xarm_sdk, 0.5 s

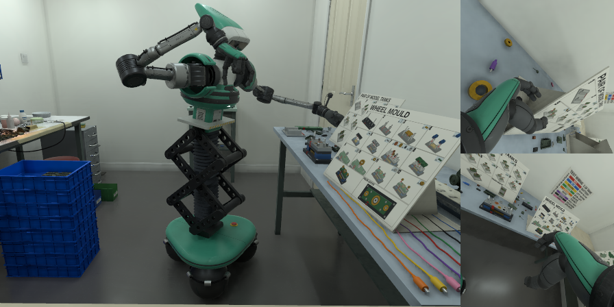R 331 -344 1125, 1 0 -100, 97 26 1, 68, tips 15 5 124, 23 88 125, 6 88 125, -10 40 66, -21 39 59. L 600 421 919, 49 -87 0, -76 -43 49, 45, tips 15 -17 124, 24 -77 126, 6 -77 125, -10 -40 66, -22 -39 59. Base. Camera 860 -1349 1164, -46 85 -26, 87 49 2
right.set_servo_cartesian([330.8, -344.4, 1125.3, 179.5, 0.0, 105.2])
right.set_gripper_position(605)
right.move_thumb(15.0, 4.8, 124.5)
right.move_index(23.4, 88.0, 125.5)
right.move_middle(6.0, 88.1, 124.9)
right.move_ring(-10.0, 40.3, 66.0)
right.move_little(-20.9, 39.1, 59.3)
left.set_servo_cartesian([600.3, 420.9, 918.7, 89.8, -60.8, 29.6])
left.set_gripper_position(399)
left.move_thumb(15.3, -16.9, 124.0)
left.move_index(23.7, -77.1, 125.6)
left.move_middle(6.4, -76.7, 125.2)
left.move_ring(-10.1, -40.0, 65.9)
left.move_little(-21.6, -39.0, 59.5)
base.move(0.0, 0.0, 0.0)

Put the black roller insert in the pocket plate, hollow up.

right.set_servo_cartesian([331.0, -344.3, 1125.3, 179.5, 0.0, 105.2])
right.set_gripper_position(602)
right.move_thumb(15.0, 5.0, 124.5)
right.move_index(23.3, 87.9, 125.5)
right.move_little(-20.9, 38.7, 59.3)
left.set_servo_cartesian([609.7, 397.7, 919.0, 89.8, -60.8, 29.7])
left.set_gripper_position(401)
left.move_thumb(15.4, -16.9, 124.0)
left.move_middle(6.4, -76.8, 125.2)
left.move_ring(-10.2, -40.6, 65.2)
left.move_little(-21.1, -38.9, 59.0)
base.move(-0.2, 0.0, 0.0)
